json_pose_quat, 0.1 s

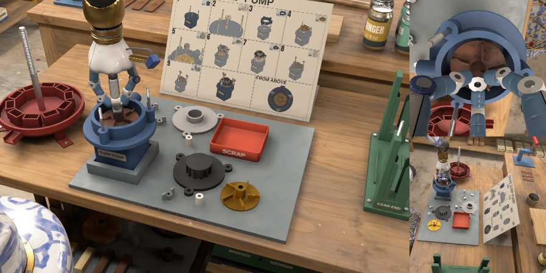R 473 -29 975, 1 0 -100, -86 50 -1, 15, tips 0 -16 145, 13 8 145, -13 8 145. Base. Camera -247 -452 1530, 75 24 -62, 31 -95 1
{"arm": {"position": [0.473, -0.029, 0.975], "rotation": [0.004, -0.498, 0.867, -0.001], "gripper": 0.015, "thumb": [0.000, -0.016, 0.145], "index": [0.013, 0.008, 0.145], "middle": [-0.013, 0.008, 0.145]}, "base": [0.000, 0.000, 0.000]}

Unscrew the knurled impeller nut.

{"arm": {"position": [0.473, -0.030, 0.976], "rotation": [0.004, -0.489, 0.872, -0.002], "gripper": 0.016, "thumb": [0.000, -0.017, 0.146], "index": [0.014, 0.008, 0.145], "middle": [-0.014, 0.008, 0.145]}}
